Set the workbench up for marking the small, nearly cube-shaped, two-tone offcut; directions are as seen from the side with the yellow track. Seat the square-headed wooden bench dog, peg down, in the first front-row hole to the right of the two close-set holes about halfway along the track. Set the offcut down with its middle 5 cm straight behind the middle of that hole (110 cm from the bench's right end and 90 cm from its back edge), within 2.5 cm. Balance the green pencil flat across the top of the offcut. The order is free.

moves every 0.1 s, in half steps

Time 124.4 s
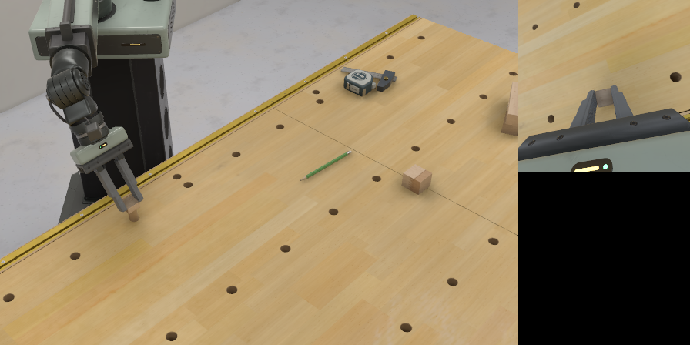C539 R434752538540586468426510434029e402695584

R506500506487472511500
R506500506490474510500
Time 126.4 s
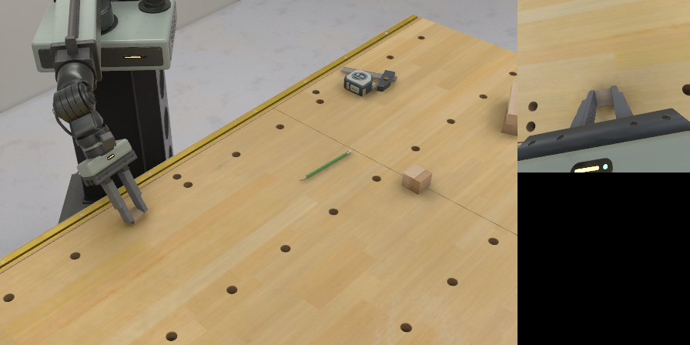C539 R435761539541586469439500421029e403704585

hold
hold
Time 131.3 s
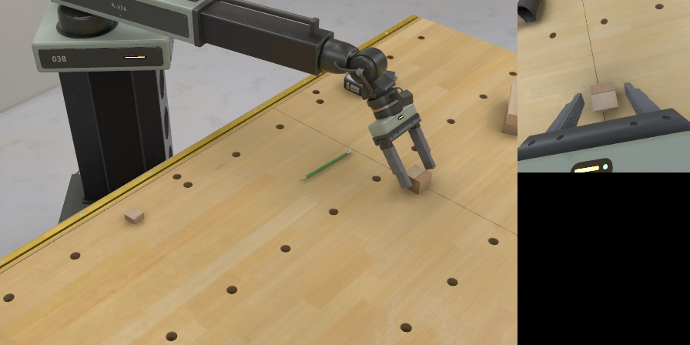C539 R586757564543580458430500428078e535704605

R500500500500498500460
R500500500500498500460
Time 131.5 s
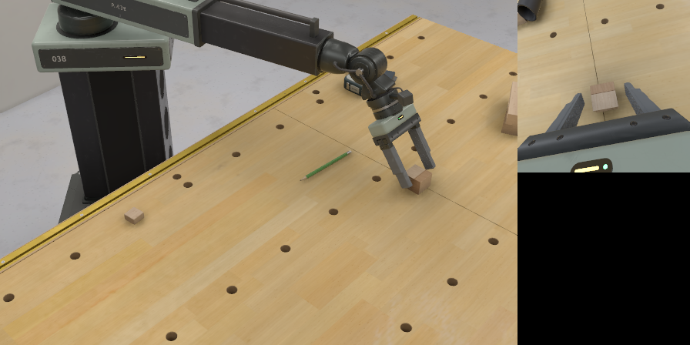C539 R586757564544580458431500428078e535704604

R500500500500500500460
hold
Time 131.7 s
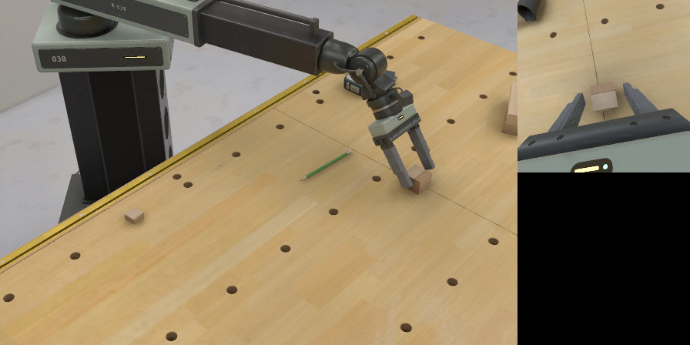C539 R586757564544580458431500428058e535704604

R500500500500500500460
R500500500500500500460
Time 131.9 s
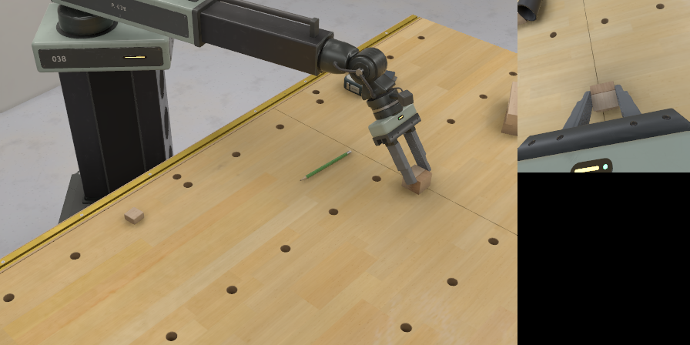C539 R586757564544580458431500428043e535704604

R500500500500500500490
R500494500498500496490
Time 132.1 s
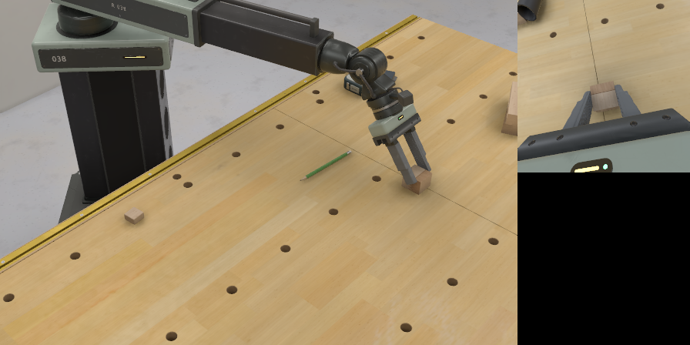C539 R586757564544580458431500428043e535704604

R499488502494500494490
R496480502492500491500
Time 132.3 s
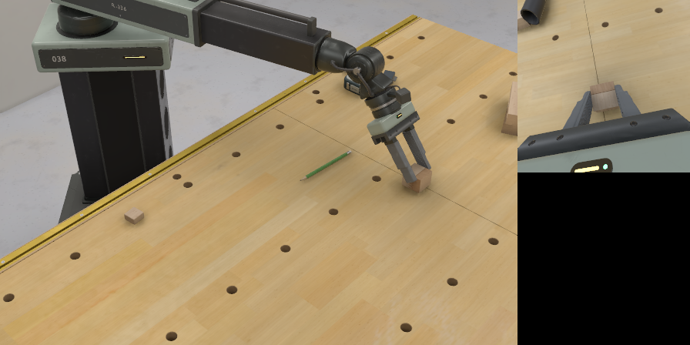C539 R586756564546577456431500428043e534704606

R498474503488500489500
R499476502490500490500
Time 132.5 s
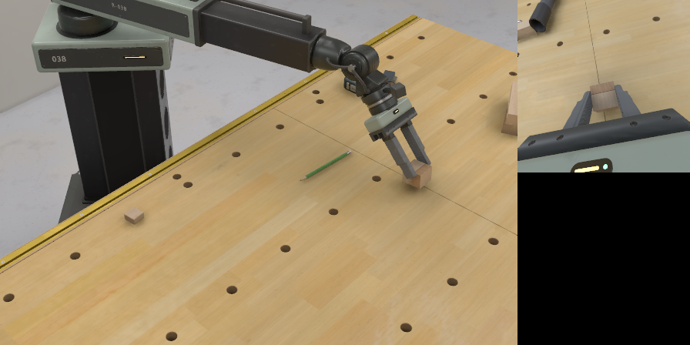C539 R585753565549573453431500428043e531704608

R499482502492500493500
R497490501496500495500
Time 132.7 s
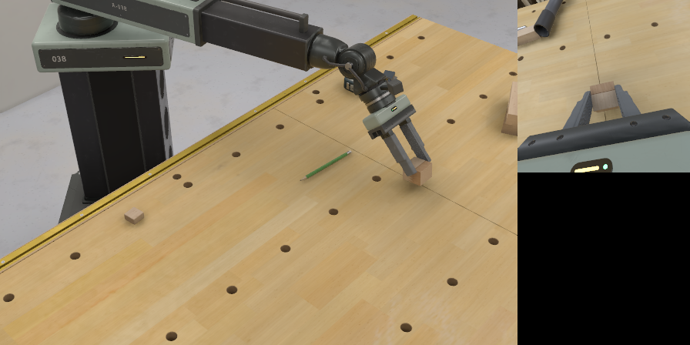C539 R585751565551571451431500428043e529704609

hold
hold
hold
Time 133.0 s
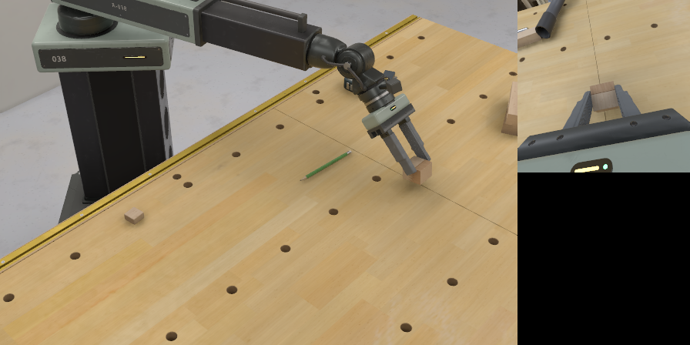C539 R585751565551570451431500428043e529704610

hold
hold
R478500494
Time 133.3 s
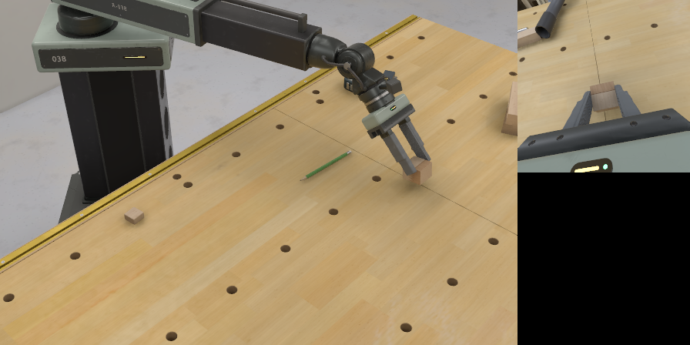C539 R585751565551570451431500428043e529704610

R453500489
R428500484
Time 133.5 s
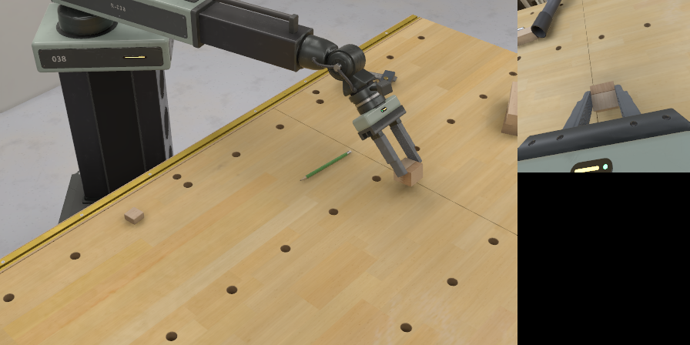C539 R578751563552570451431500428043e524704609

R412502481
R402502478
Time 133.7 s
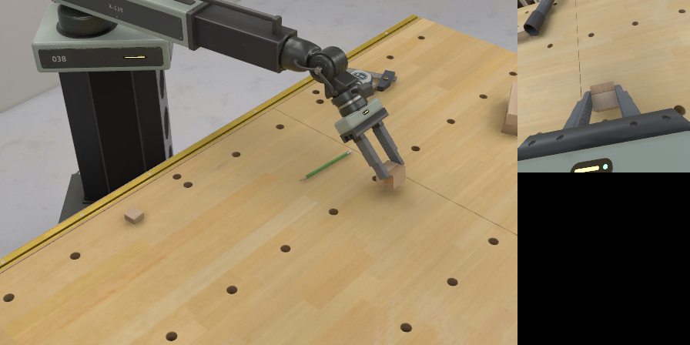C539 R568751561552570451431500428043e515704607

R400500477
R400500477
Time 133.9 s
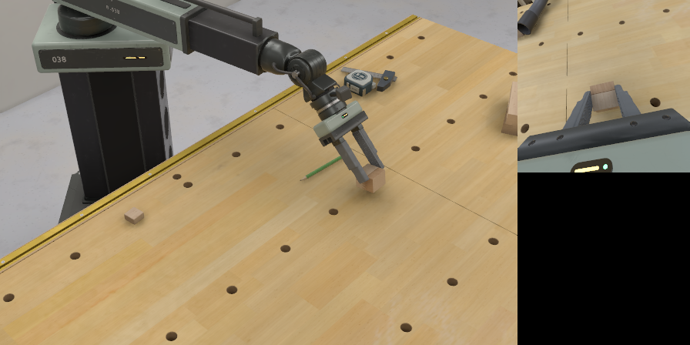C539 R556751558552570451431500427043e504704606

R398500476501502503500
R398502476
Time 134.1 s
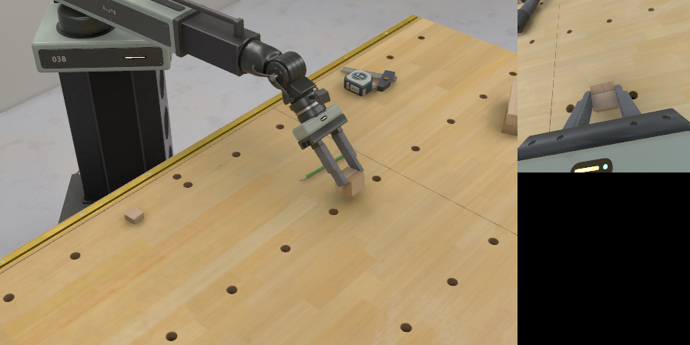C539 R545751555551571451431500428043e494704604

R400502477
R400502477500500500500
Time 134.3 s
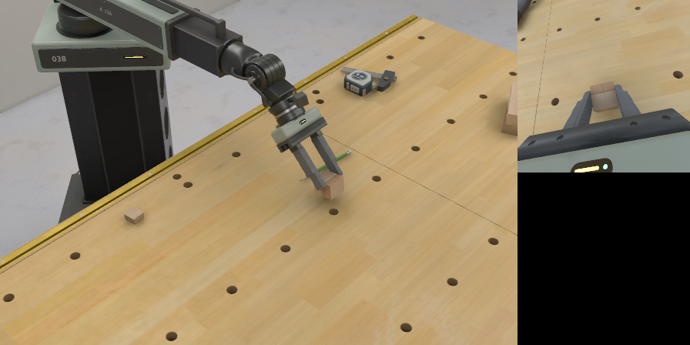C539 R534751553551571451431500428043e484704603

R398500476
R398500476
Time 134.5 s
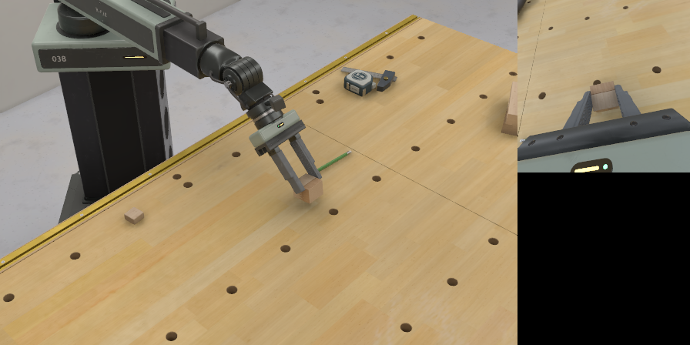C539 R522751550551571451431500428043e473704601

R400502477
R400502477
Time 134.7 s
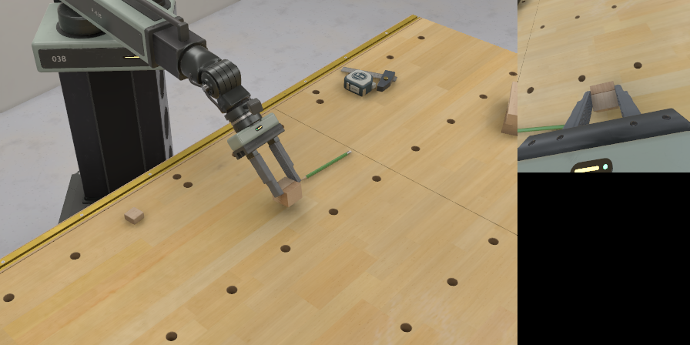C539 R511751547551571451431500428043e463704600

R398502476
R397502478
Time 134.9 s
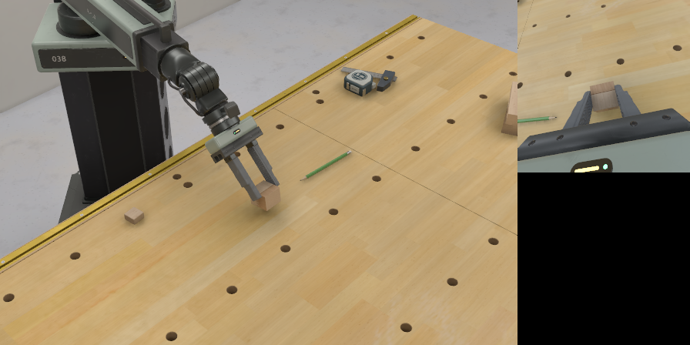C539 R500751545551571451431500428043e453704598

R399502479
R400502477
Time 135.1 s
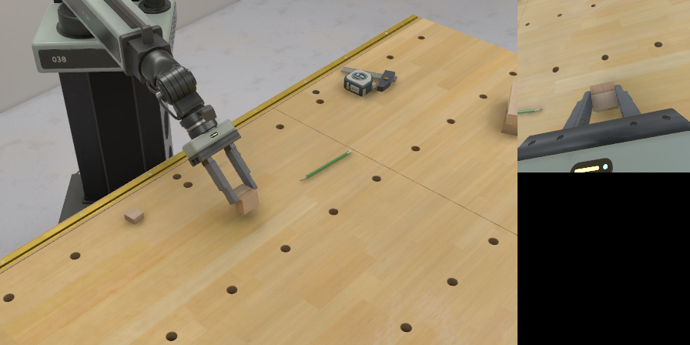C539 R489751542552570451431500428043e444704597

R400500477501500503500
R398500476
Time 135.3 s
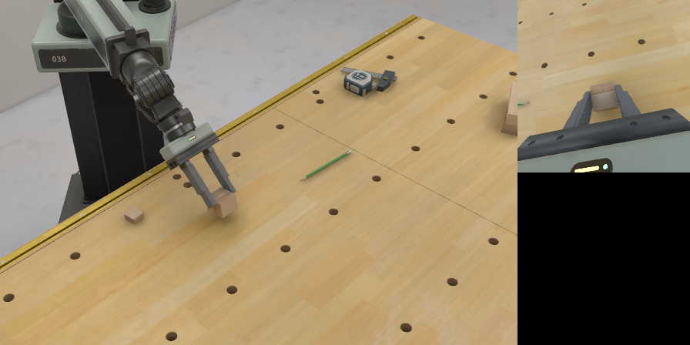C539 R477751539551571452431500427043e434704595

R400502477
R405502477
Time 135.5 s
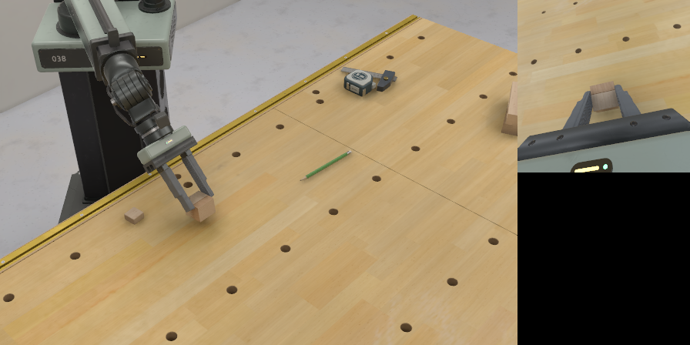C539 R466751537551571452431500427043e425704593

R406502478
R414502480
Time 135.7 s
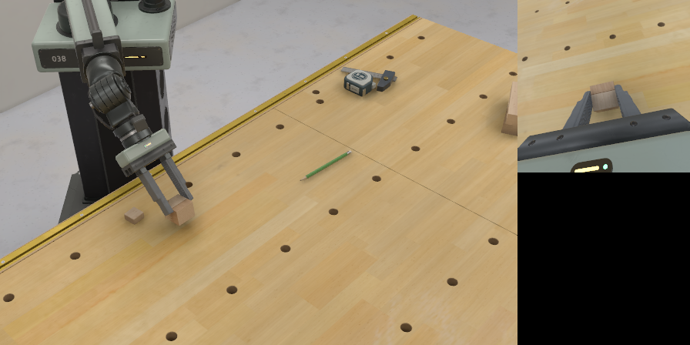C539 R456751534551571452431500427043e416704591

R427504483502502501500
R442512485504502505500
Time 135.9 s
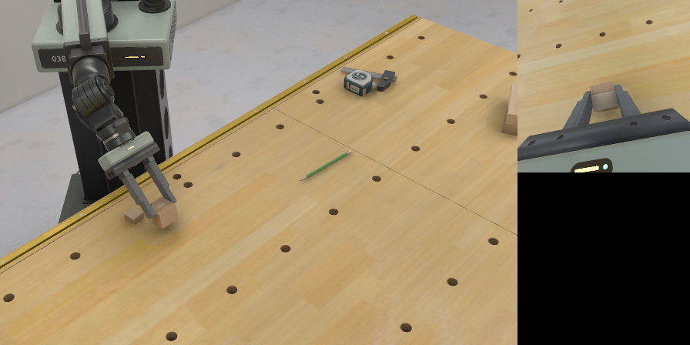C539 R448752533550572452431500428043e410704589

R457520487508500509500
R474524492510500510500
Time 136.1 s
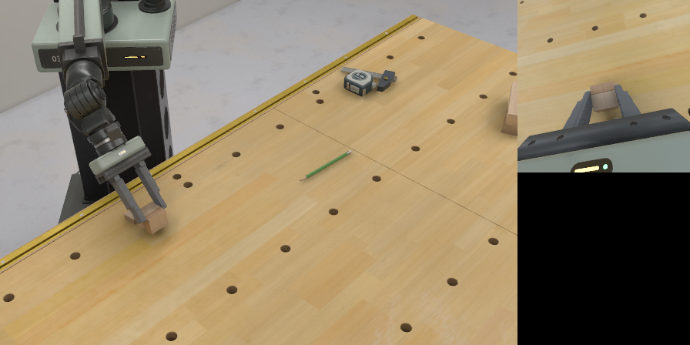C539 R444754531548575455431500428043e407704587

R489520496508500509500
R497514498507500508500
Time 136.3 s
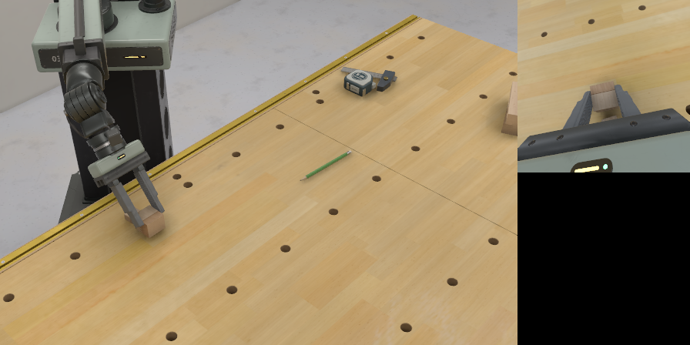C539 R443756531545578457431500428043e407704584

R501510498504500505535
R501506498
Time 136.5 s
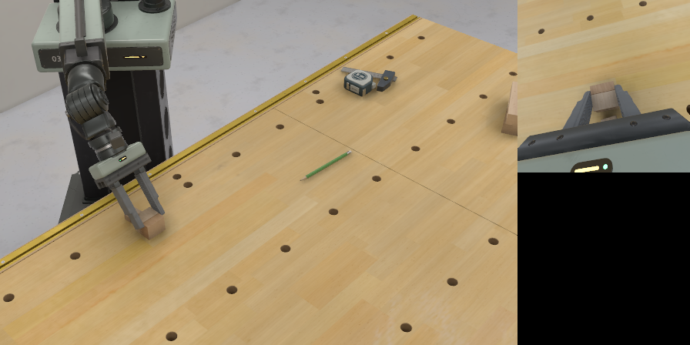C539 R443757531544580458431500428043e408704583

R500502500
hold
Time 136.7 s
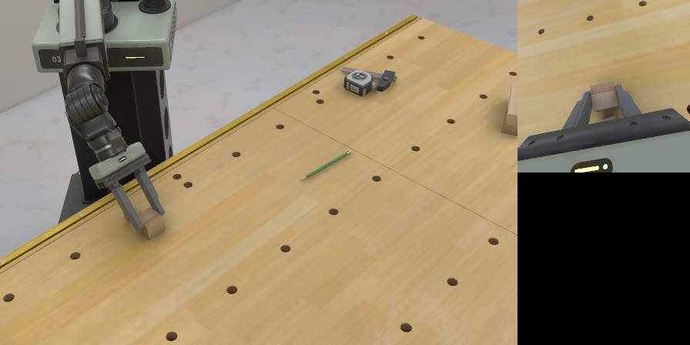C539 R443757531544579458431500428060e408704583

hold
hold
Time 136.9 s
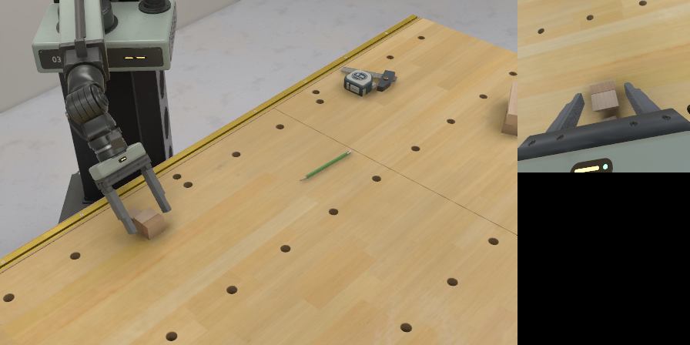C539 R443757531544579458431500428078e408704583

hold
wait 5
R500488500496500495500
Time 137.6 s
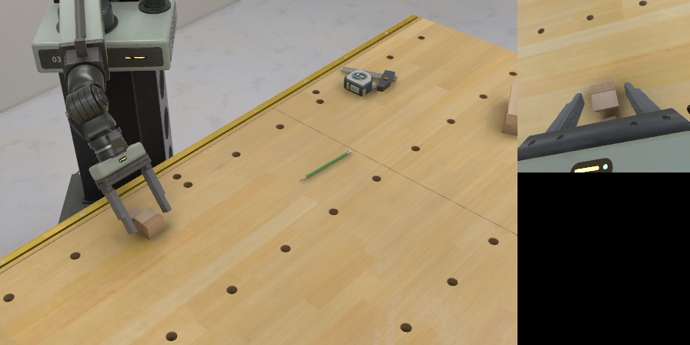C539 R443757531544579458431500428078e408704583

R503476502490498490500
R518470513487492486500
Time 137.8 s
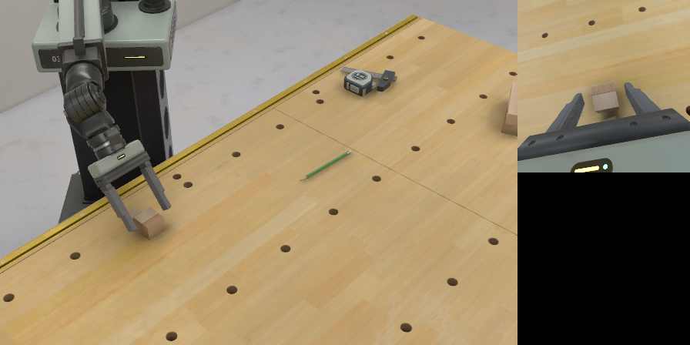C539 R444755531547576455431500427078e407704585

R538470522487484486500
R558482531492474491500
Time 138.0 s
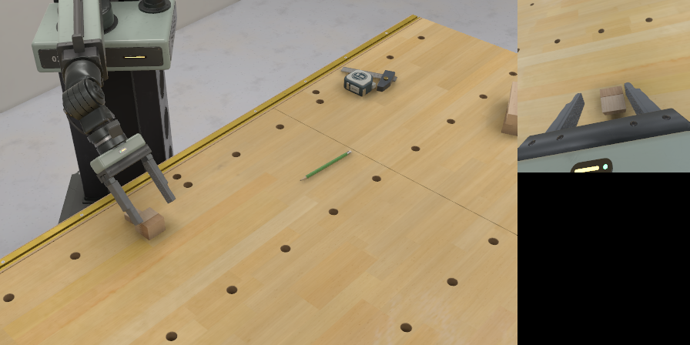C539 R448752533554571455436500423078e406704588

R575496539499466497500
R582502543502464501500
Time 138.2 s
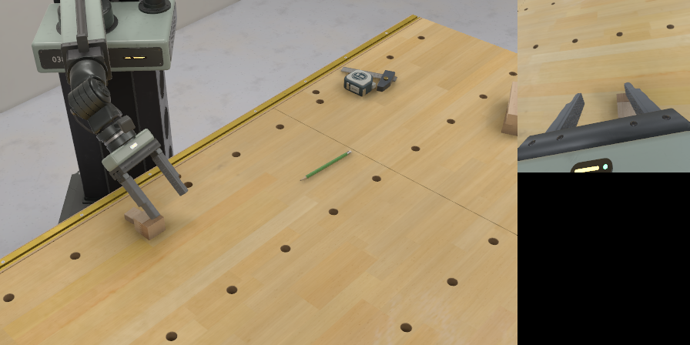C539 R456751538560570461446500416078e410704588

R582502543502464504500
R581504544502464504500
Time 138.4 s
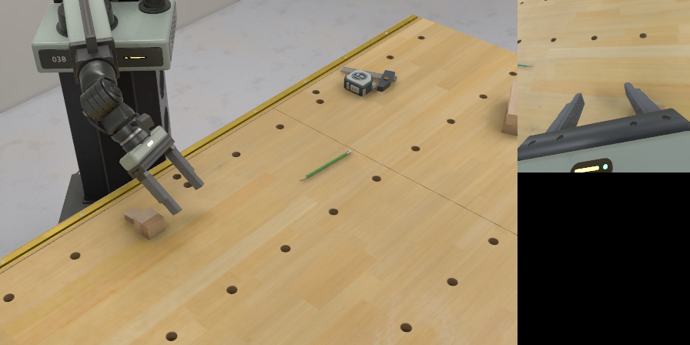C539 R465752542563571470458499409078e415704586

R581504544502464501466
R579504543502464501500
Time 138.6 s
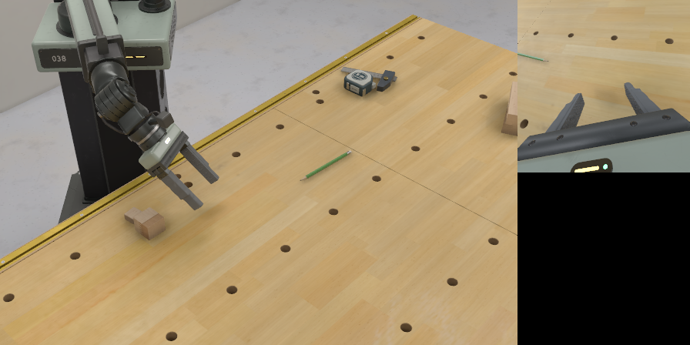C539 R474752547566572479471500404078e421704585

R580504542501462503500
R580504542501462503500
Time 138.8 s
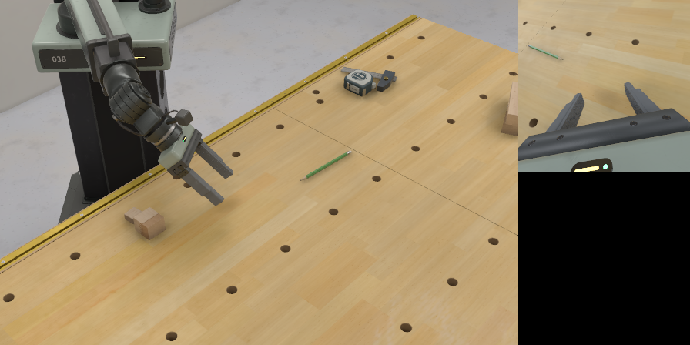C539 R483753552568573489485499401067e428704583

R579504543502464504500
R578504545502464504500
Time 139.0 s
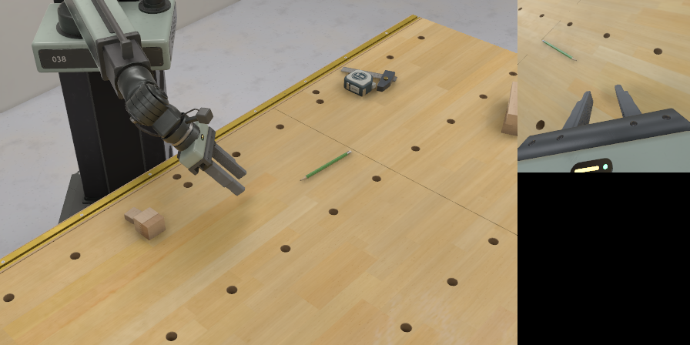C539 R492753557567574499499500400044e436704580

R579502543501464503500
R579502543501464503500
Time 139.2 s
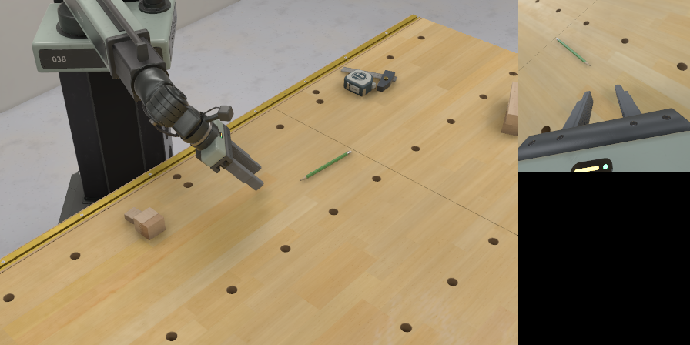C539 R501754562566575508513500401044e445704578

R577502542501464503500
R577502542499466502500
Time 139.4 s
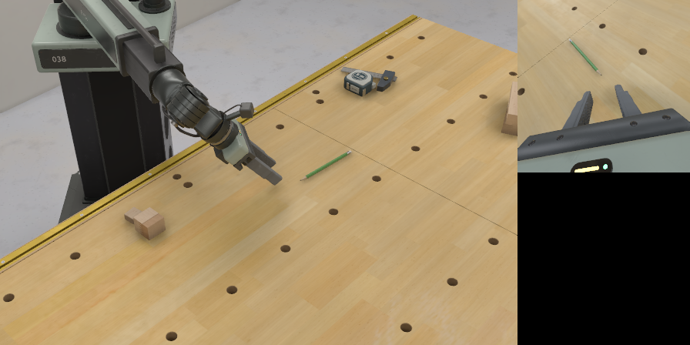C539 R510754567563575518527500404044e454704576

R579502543499466502500
R579504543498464503500
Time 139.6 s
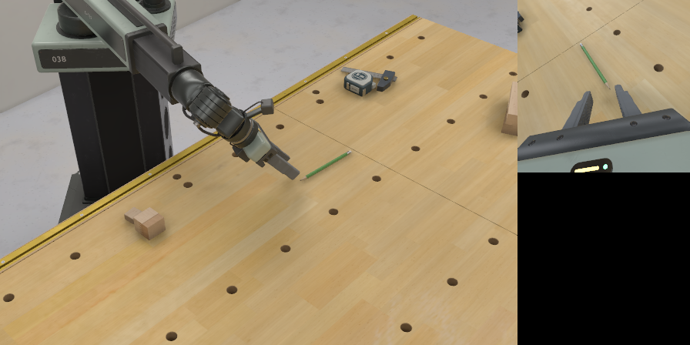C539 R518755572560576525539500408044e464704575

R575504541498464503500
R567502536499470502500
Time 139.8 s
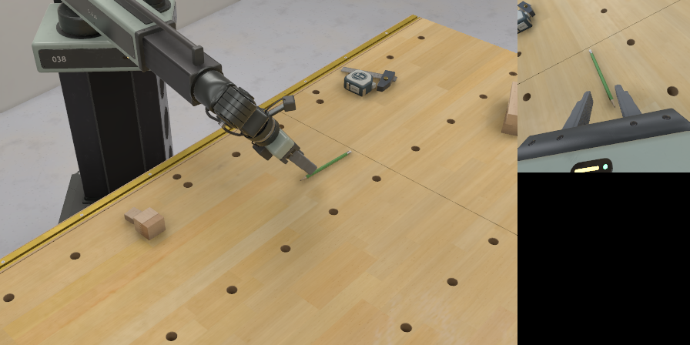C539 R527756577555577533552500414044e475704574

R555500532499474502500
R540500523500480500500
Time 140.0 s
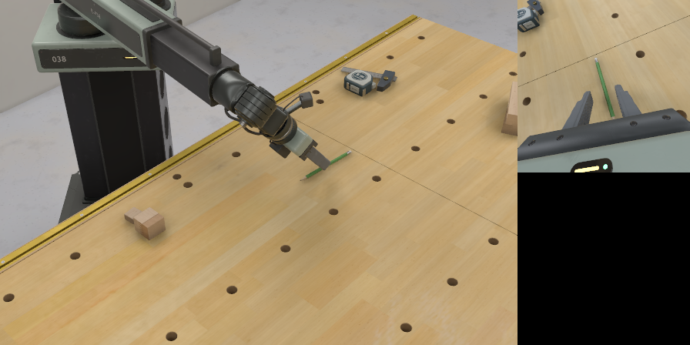C539 R533756580550578538560500420044e483704574

R527500513500488500500
R510500506
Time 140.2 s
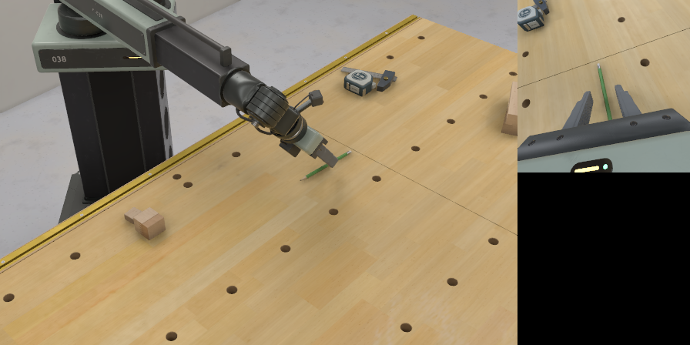C539 R537756582548578540564500423044e488704574

hold
R500498500500500500500
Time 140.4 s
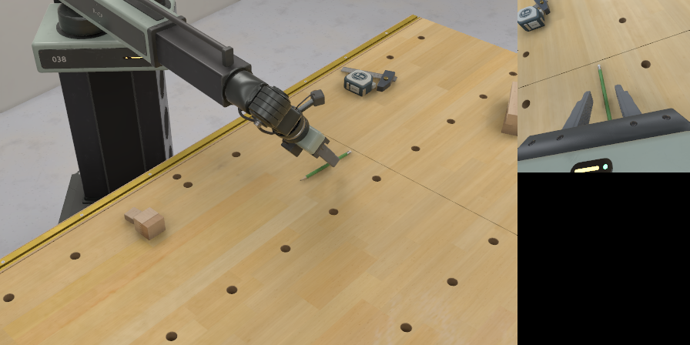C539 R537756582548578540565500424044e488704574

hold
hold
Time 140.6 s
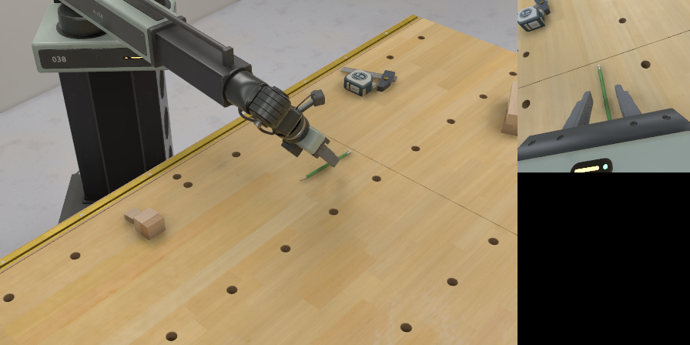C539 R537756582548578541565500424044e488704574

hold
R502510504496500507500
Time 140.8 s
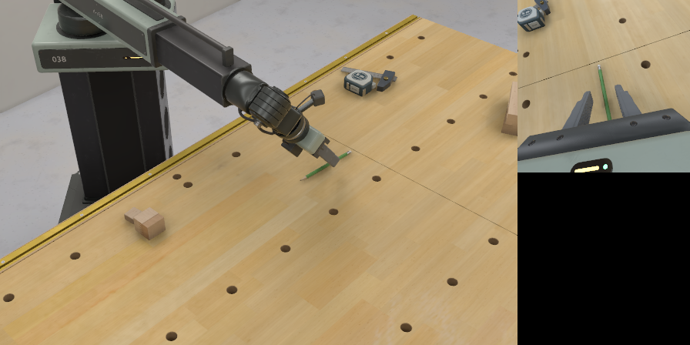C539 R537756582548578540565500424044e488704574

R508520507490500513500
R511522509488498514500
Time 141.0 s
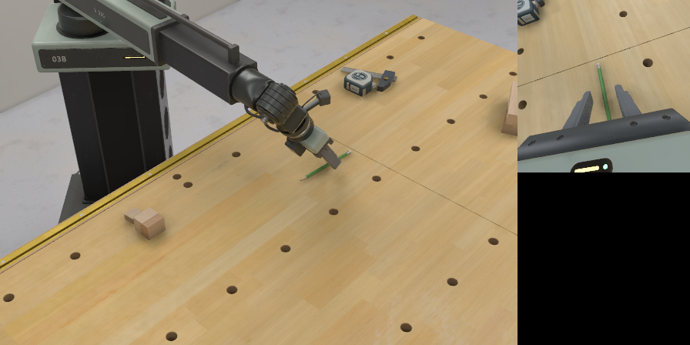C539 R538759583543582537565500424044e491704576

R508520509489498512500
R508516507492500509500
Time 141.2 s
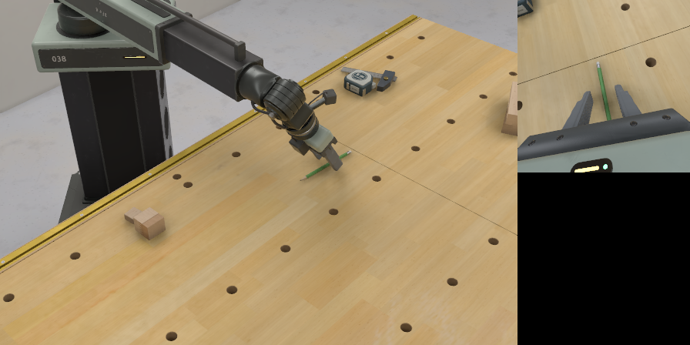C539 R539761584539585534565500424044e494704579

R504510505494500506500
hold
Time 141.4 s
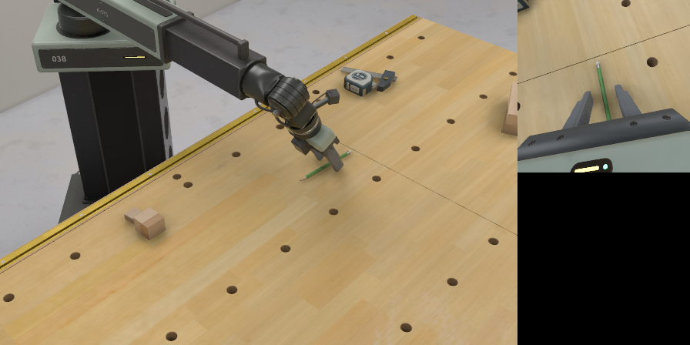C539 R539762585538587533565500424044e496704580

R500502500499500502500
R500500500500500500460
